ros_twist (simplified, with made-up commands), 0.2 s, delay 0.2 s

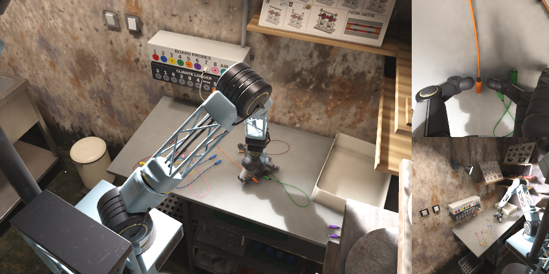R 649 -165 11, 3 -2 -100, 92 -38 4, 24, tips 0 -25 158, 30 125 157, 0 23 160, -30 119 162. Base. Camera -249 -486 1239, 59 37 -72, 52 -85 -2

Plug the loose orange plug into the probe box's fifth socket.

twist: {linear: {x: -0.005, y: -0.012, z: -0.011}, angular: {x: 0.00, y: 0.00, z: 0.00}}
gripper: {position: 0.024}
thumb: {thumb_x: 0.000, thumb_y: 0.000, thumb_z: 0.000}
index: {index_x: 0.000, index_y: 0.000, index_z: 0.000}
middle: {middle_x: 0.000, middle_y: 0.000, middle_z: 0.000}
ring: {ring_x: 0.000, ring_y: 0.000, ring_z: 0.000}
cmd_vel: {linear: {x: 0.000, y: 0.000}, angular: {z: 0.00}}
